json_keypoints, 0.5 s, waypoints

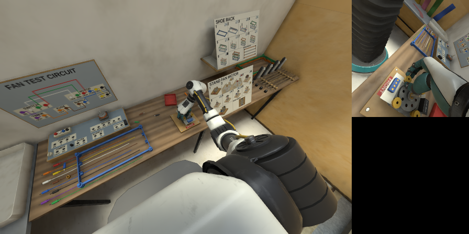R 423 -308 898, -1 0 -100, -11 99 0, 16, tips 15 31 125, 24 61 126, 6 63 125, -10 41 61, -21 40 55. Base. Head -29 55. Camera 54 -38 1553, 50 -28 -82, -49 -87 0
{"arm": {"points": [423.9, -308.2, 1017.5, 425.3, -325.7, 897.4, 421.2, -289.9, 897.6], "thumb": [14.9, 30.9, 124.6], "index": [24.0, 61.4, 125.7], "middle": [6.2, 62.6, 125.4], "ring": [-10.0, 41.0, 60.6], "little": [-21.0, 40.1, 55.1]}, "base": [0.0, 0.0, 0.000], "head": [-0.507, 0.958]}

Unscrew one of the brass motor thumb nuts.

{"arm": {"points": [423.3, -307.9, 1017.0, 410.8, -327.7, 897.1, 434.3, -289.1, 896.8], "thumb": [15.2, 26.5, 124.9], "index": [24.1, 66.7, 125.8], "middle": [6.2, 67.1, 125.5], "ring": [-10.0, 41.0, 58.5], "little": [-21.1, 40.1, 53.1]}, "base": [-0.2, 0.1, 0.000]}
